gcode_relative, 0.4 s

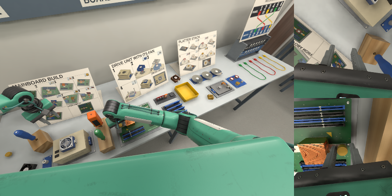R 427 126 895, 1 0 -100, -43 90 0, 33. L 466 478 999, -1 1 -100, -75 66 1, 42. Base. Camera 127 -6 1581, 58 -8 -81, -13 -99 0

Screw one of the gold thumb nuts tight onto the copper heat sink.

T1 G91 G1 X0.3 Y-1.0 Z-0.3 A-0.1 B-0.2 C44.1 S32.9
T2 G91 G1 X0.3 Y0.0 Z-0.1
